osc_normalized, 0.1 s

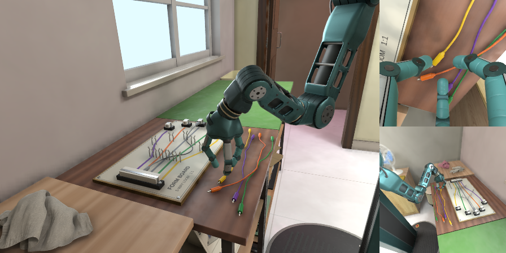R 297 347 51, 0 0 -100, -99 -14 0, 36, tips 0 -27 152, 23 13 152, -23 13 152. Base. Camera 11 852 400, 58 -73 -37, -80 -60 -7

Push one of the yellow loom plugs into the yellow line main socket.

[0.000, 0.000, -0.050, 0.000, 0.000, -0.042, 0.61, 0.000, 0.019, 0.000, -0.019, -0.012, 0.000, 0.019, -0.012, 0.000, 0.000, 0.000, 0.000]
